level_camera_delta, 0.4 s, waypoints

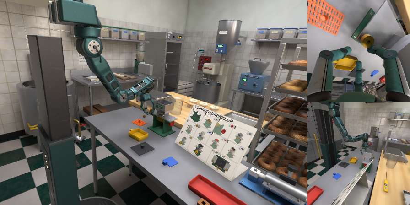R -10 491 1223, 24 96 -12, 75 -27 -61, 46, tips 0 -30 153, 29 17 153, -26 15 153. Base. Camera 634, 2 32 95, 100 -6 0

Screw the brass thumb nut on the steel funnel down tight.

R488500530500500500497t500500500i497498499m500500500 B500500500
